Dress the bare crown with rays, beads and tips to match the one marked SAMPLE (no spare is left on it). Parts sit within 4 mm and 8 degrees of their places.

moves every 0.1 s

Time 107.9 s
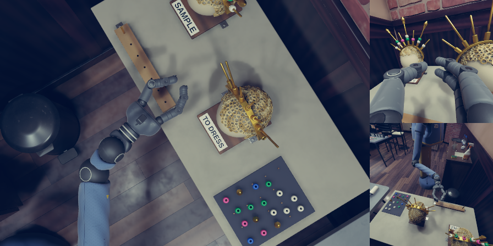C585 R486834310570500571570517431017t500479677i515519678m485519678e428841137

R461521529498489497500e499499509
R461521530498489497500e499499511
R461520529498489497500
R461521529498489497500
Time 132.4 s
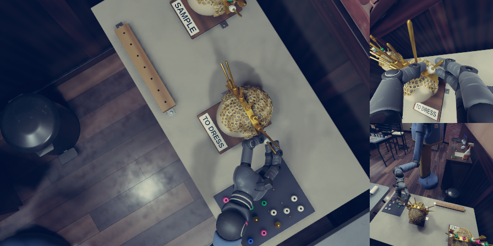C585 R552824266543539581564550442021t500476676i515518677m485522678e428840142

Ri500504501
hold
hold
R494500487t500501500i500499500m500498500
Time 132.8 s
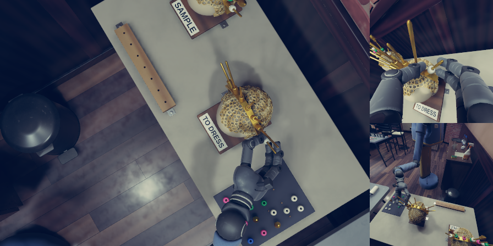C585 R552824266543539581564550442023t500476676i515522678m485522678e428840142

R489502474t500505499i500496499m500496499e493506480
R485504464499500500500t500502500i500499500m500498500
R484503462498501500500t500505499i500496499m500496499
R483505461495505499500t500499500i500501500m500501500
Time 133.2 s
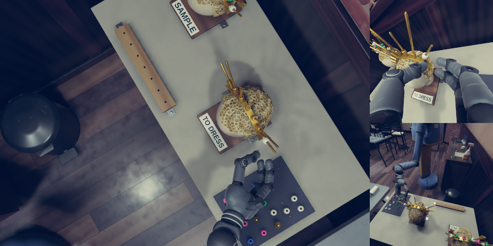C585 R546827251544541580563549440016t500480676i515519677m485519678e423843133

R483505461491510499500
R484505463487513499500t500497501i500502501
R485505464486514499500e482507477
R487505466486515499500e489505471
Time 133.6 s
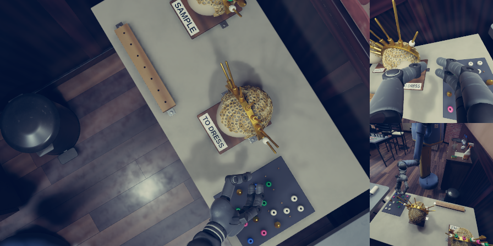C585 R540830236558553562552536422021t500478677i515521678m485521678e413847123

R489506467486515499500e501500461
R493507471486515499500e520491450
R498508475486514499500e543478441
R503509480487513499500e559468444
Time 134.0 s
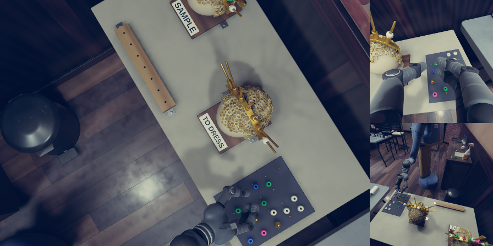C585 R538834224568562539535519408021t500477677i515521678m485521678e419845104

R507511484488512499500e567462456
R510512487488512499500e571457471
R513512490488512499500e571454486
R516512492488512499500e568452500
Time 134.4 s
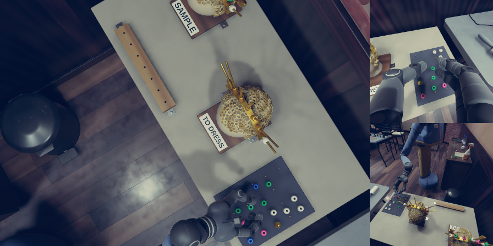C585 R543840219574566516519503402021t500477677i515521678m485521678e447827089

R520514495488512499500e563453512
R524515496488512499500
R528517496487513499500
R530518497486514500500
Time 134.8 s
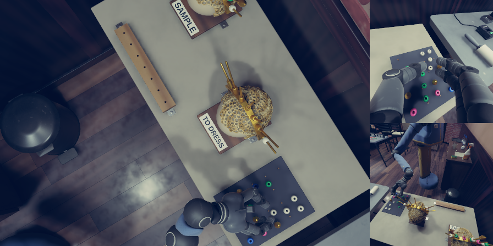C585 R554848216576565492501486401021t500477677i515521678m485521678e472807095

R530521497486514500500
R525526497488512500500
R518528497492509500500
R509525498496505501500
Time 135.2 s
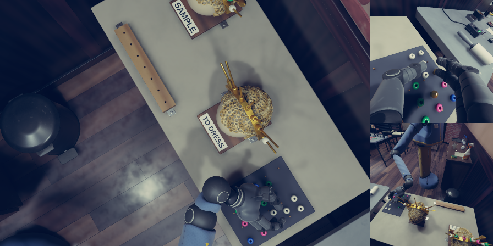C585 R564860214573561470485471406021t500477677i515521678m485521678e481799111

R502517498
R498508498
hold
R499498500
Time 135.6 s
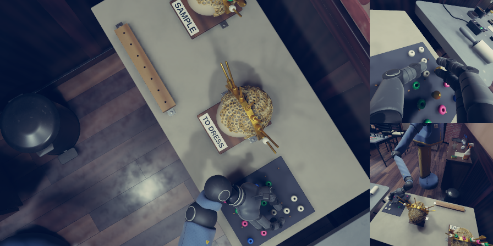C585 R564864214572562469485470406021t500477677i515521678m485521678e479802114

hold
hold
hold
hold
R499505499500500499500
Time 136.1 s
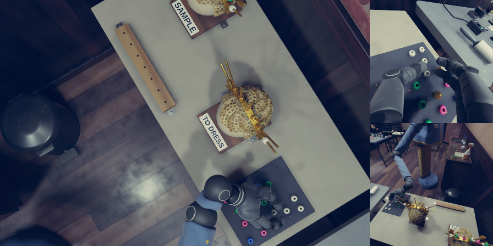C585 R564864214572562469486470406021t500477677i515521678m485521678e479802114

R498512499
R498514499
R499511499
R499510499
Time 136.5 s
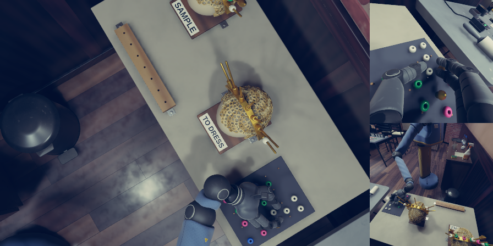C585 R564870214573561469485470406021t500477677i515521678m485521678e478804115

R498508499
R499504499
hold
hold
Rt500504500i500495500m500496500
